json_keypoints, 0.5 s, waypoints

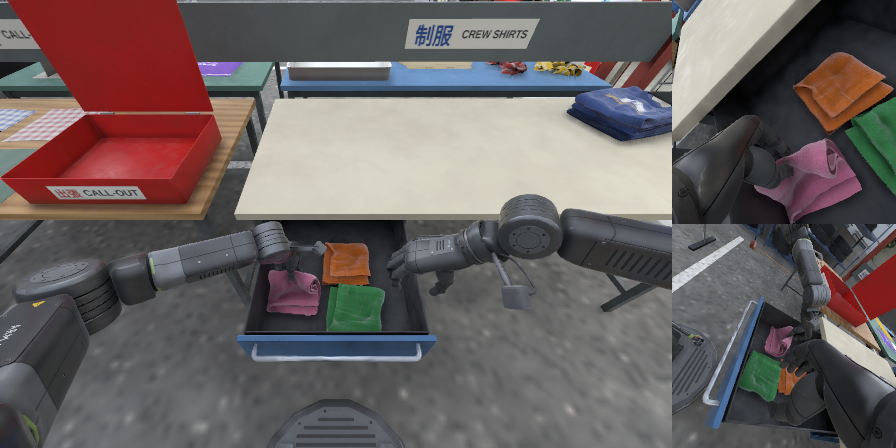R 350 -157 897, 0 1 -100, 26 97 1, 53, tips 15 13 124, 21 81 125, 4 81 125, -12 82 122, -27 84 109. L 490 118 716, -22 1 -97, -97 5 22, 4, tips 11 -32 125, 22 -50 126, 3 -51 127, -13 -49 123, -27 -49 109. Base. Head 0 45. Camera 101 -1 1361, 66 0 -75, 0 -100 0
{"right": {"points": [349.7, -157.5, 1017.2, 340.2, -192.0, 896.9, 359.2, -121.5, 897.4], "thumb": [14.8, 12.8, 124.2], "index": [20.6, 80.6, 125.2], "middle": [4.1, 81.1, 125.3], "ring": [-12.1, 81.7, 121.6], "little": [-27.4, 83.6, 109.0]}, "left": {"points": [516.6, 116.7, 832.5, 478.0, 118.9, 718.2, 501.4, 117.6, 712.8], "thumb": [10.7, -31.5, 124.9], "index": [21.8, -50.0, 125.6], "middle": [3.0, -51.1, 126.9], "ring": [-12.6, -49.4, 122.9], "little": [-27.4, -49.1, 109.4]}, "base": [0.0, 0.0, 0.000], "head": [0.000, 0.786]}

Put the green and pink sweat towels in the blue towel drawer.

{"right": {"points": [349.5, -157.1, 1017.1, 340.1, -191.5, 896.9, 359.0, -121.2, 897.4], "thumb": [14.8, 13.2, 124.2], "index": [20.7, 80.5, 125.3], "middle": [4.2, 81.7, 125.5], "little": [-27.1, 83.6, 109.4]}, "left": {"points": [535.6, 115.9, 809.3, 503.7, 117.7, 693.2, 523.4, 116.9, 689.5], "thumb": [22.1, -81.0, 97.4], "index": [17.6, -23.8, 111.4], "middle": [5.7, -34.3, 117.2], "ring": [-12.1, -46.8, 121.7], "little": [-27.5, -49.5, 109.4]}, "base": [0.0, -0.2, 0.000]}
